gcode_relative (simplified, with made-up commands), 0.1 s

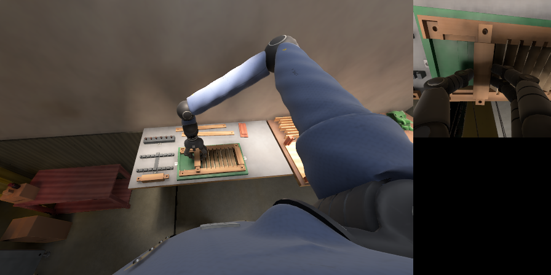R 600 -85 69, -8 -6 -100, -17 -98 7, 31, tips 0 -27 176, 15 27 177, -15 27 178. Base. Head -15 50. Camera 131 -24 837, 61 -16 -77, -26 -97 0

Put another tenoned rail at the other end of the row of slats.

G91 G1 X0.0 Y0.0 Z0.0 A0.0 B0.0 C0.0 S16.3
